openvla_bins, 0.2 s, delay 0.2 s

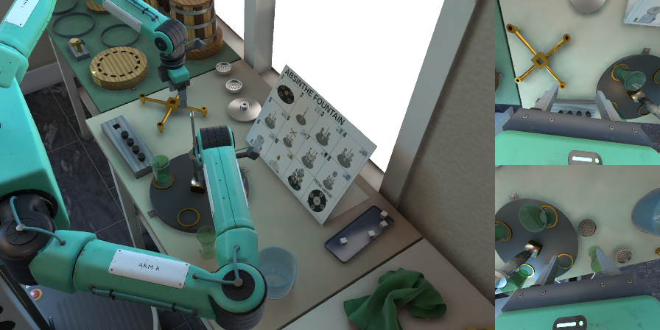R -72 83 1286, 0 64 77, 46 68 -57, 74. L -207 -206 1495, -1 65 76, 46 68 -57, 74. Base. Camera 1174, 1 -65 -76

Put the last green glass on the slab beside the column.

120 148 121 128 128 128 171 128 128 128 128 128 128 172 128 128 128
